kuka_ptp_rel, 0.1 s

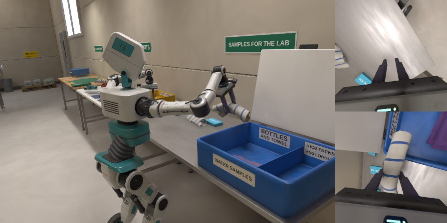R joints 118 80 -89 96 -92 96 114, 477 -495 264, 40 -6 -91, -90 14 -41, 58. L joints 111 49 -101 83 -77 97 -99, 512 318 182, 0 0 -100, -74 68 0, 30. Torso joints 300. Base. Camera -794 -1277 687, 66 70 -28, 71 -70 -7

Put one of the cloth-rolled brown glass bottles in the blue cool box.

R: PTP_REL {A1 -0.15, A2 1.35, A3 0.47, A4 -1.49, A5 -0.56, A6 0.16, A7 -2.26}
R: GRIP(47.7)
